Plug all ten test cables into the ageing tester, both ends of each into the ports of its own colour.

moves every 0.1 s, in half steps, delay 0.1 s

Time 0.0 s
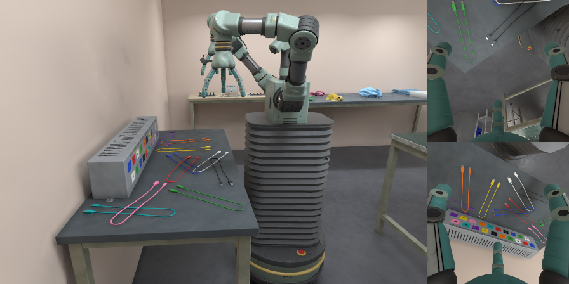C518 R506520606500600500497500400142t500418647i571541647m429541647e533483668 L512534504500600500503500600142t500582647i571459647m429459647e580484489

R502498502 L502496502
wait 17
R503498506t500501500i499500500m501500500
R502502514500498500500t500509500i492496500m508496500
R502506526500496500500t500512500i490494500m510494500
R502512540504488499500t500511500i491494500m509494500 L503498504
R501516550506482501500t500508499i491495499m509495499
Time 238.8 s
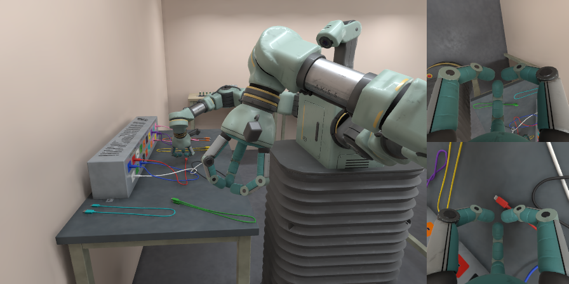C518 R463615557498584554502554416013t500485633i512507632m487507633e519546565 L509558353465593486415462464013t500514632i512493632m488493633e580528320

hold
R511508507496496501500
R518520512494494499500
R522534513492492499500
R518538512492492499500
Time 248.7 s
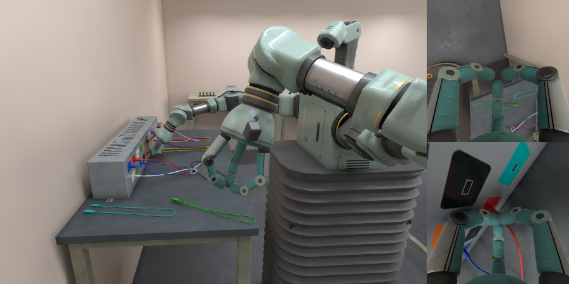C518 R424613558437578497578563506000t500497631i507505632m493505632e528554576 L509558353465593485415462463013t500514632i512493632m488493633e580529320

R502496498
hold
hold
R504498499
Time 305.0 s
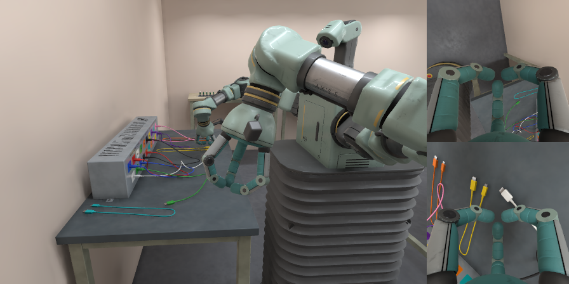C518 R493608577509584554485554417013t500485633i513507633m488507633e541538587 L509558353465593485415462464013t500514632i512493632m488493633e580528320

R510546513500526500500
R505532503
hold
hold
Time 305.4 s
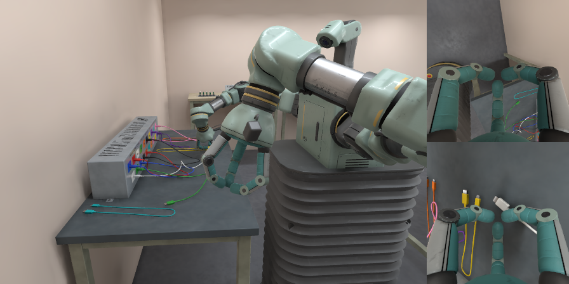C518 R495615579517584551473554420013t500485633i513507633m488507633e540543587 L509558353465593485415462464013t500514632i512493632m488493633e580528320

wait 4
R502498500
hold
hold
R508510501
R512522502500498500500
R514534502
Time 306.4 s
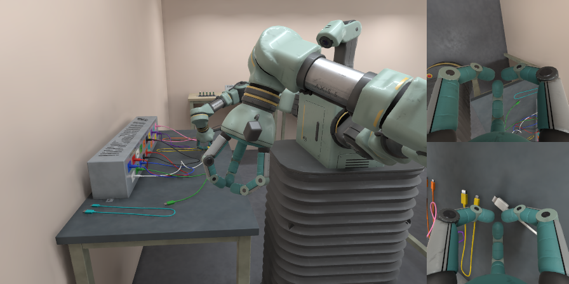C518 R495616579517584551473554420013t500485633i513507633m488507633e540543587 L509558353465593485415462464013t500514632i512493632m488493633e580528320

R510536503
R506532501498498500500
R504524499t500504500i496498500m504498500
R502516500t500505500i495497500m505497500
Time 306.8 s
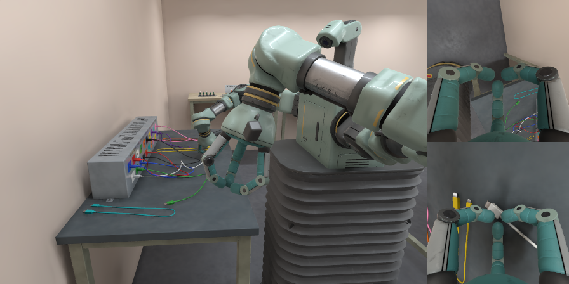C518 R497622580516584551474554420013t500485633i513507633m488507633e541547588 L509558353465593485415462464013t500514632i512493632m488493633e580528320

R502510498500500500500t500505500
Rt500505500i495498500m505498500
R502506500t500502500i495498500m505498500
R502506500t500499500i495498500m505498500
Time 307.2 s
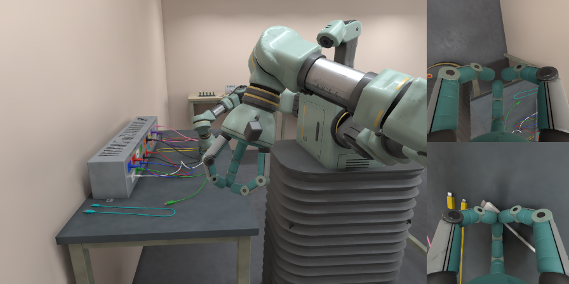C518 R497624579516584551475553419002t500490633i509504633m492503633e541548588 L509558353465593486415462464013t500514632i512493632m488493633e580528320

Rt500499500i494498499m506497499
R502506502i493498499m506498499
Ri497501498m505500498
Rt500508495i487496490m512496490
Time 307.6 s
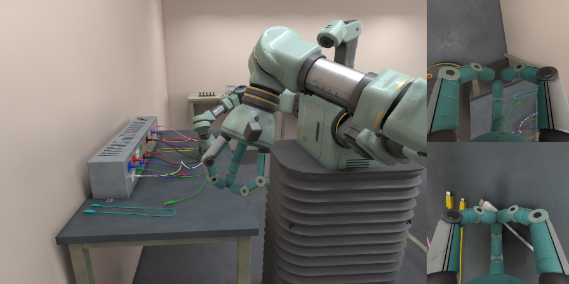C518 R497624578516585551475553419001t500489633i507500635m494500635e540548587 L509558353465593486415462463013t500514632i512493632m488493633e580528320

Rt500516489i479492480m521491480
R503500504t500520484i473488471m526488471
R503498504i473489472
R503496504
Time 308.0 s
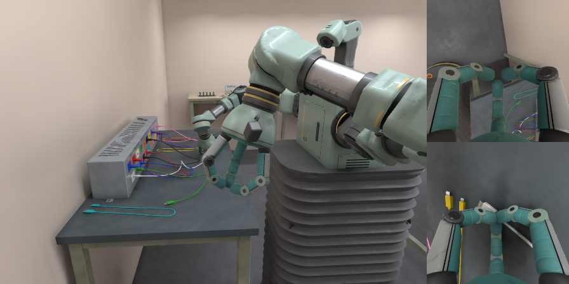C518 R497624578516585551475553419000t500491632i507500633m494500633e540548587 L509558353465593486415462464013t500514632i512493632m488493633e580528320

R503494504
hold
R502492502
R502490502
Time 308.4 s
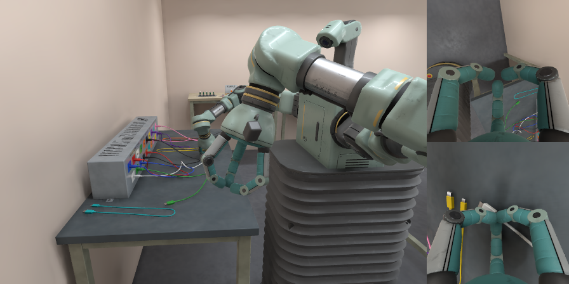C518 R497624579516584551475554419000t500492632i507500633m494500633e540548587 L509558353465593485415462464013t500514632i512493632m488493633e580528320

R502488500
R502482500
R502476500
R502468500
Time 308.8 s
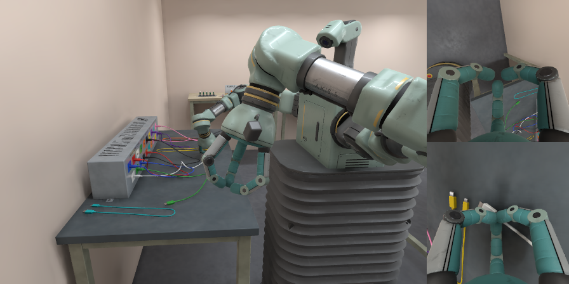C518 R497622579516584551475554419000t500492632i507500633m494500633e541547587 L509558353465593485415462464013t500514632i512493632m488493633e580528320

R502464500
R502466500
R502474502
R502484502
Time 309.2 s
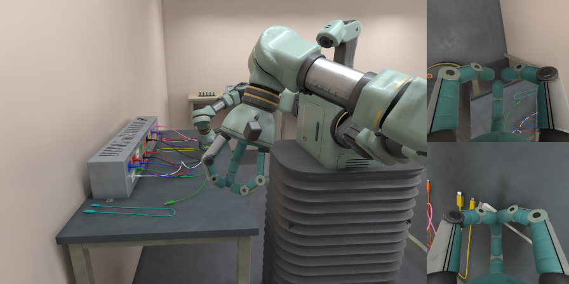C518 R497616579516584551475554419000t500492632i507500633m494500633e542544588 L509558353465593485415462464013t500514632i512493632m488493633e580528320

hold
hold
hold
R503482492500490500500
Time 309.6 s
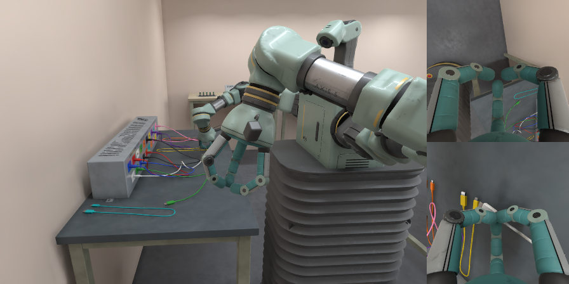C518 R497615579516584551475554419000t500492632i507500633m494500633e542543588 L509558353465593485415462464013t500514632i512493632m488493633e580528320

R504464485500478500500e504470499
R505444475500466500500e510460503
R502434469500458500500
R496430460498454500500
